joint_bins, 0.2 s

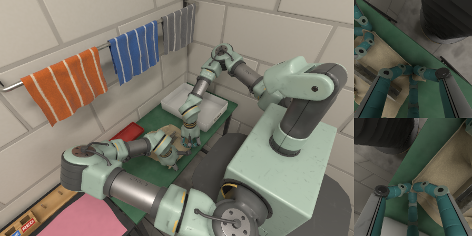R joints 99 27 -124 123 -116 71 -109, 374 -119 831, -5 0 -100, 100 7 -5, 4, tips 0 -12 143, 9 3 143, -7 4 142. L joints 99 22 -123 123 -118 53 -115, 373 21 842, 0 -28 -96, -91 40 -11, 1, tips 0 9 143, 7 -3 142, -8 -3 142. Torso joints 347. Base. Camera 49 362 1625, 45 -53 -72, -78 -62 -3

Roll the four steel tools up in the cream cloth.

127 127 128 127 128 128 128 32 128 141 119 114 120 113 142 119 114 128 128 128 128 128 128 128 45 128 128 128 128 128 128 128 128 128 128 128 128 128
